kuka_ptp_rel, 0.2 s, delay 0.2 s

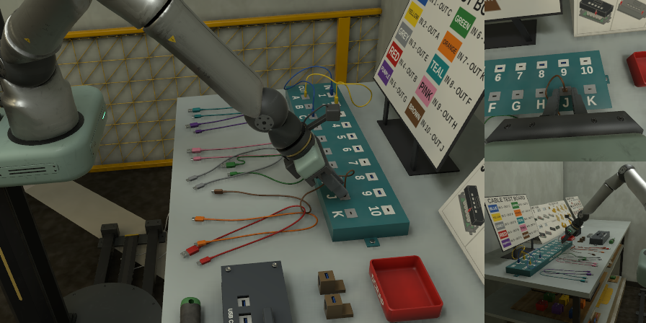R joints 51 49 30 100 -24 4 -13, 644 -253 57, 61 0 -80, 0 -100 0, 23. Torso joints 565. Camera 432 -1041 656, 3 83 -55, 100 -7 -5

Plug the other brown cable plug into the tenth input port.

PTP_REL {A1 0.67, A2 -3.79, A3 1.12, A4 0.52, A5 0.91, A6 5.20, A7 0.44}
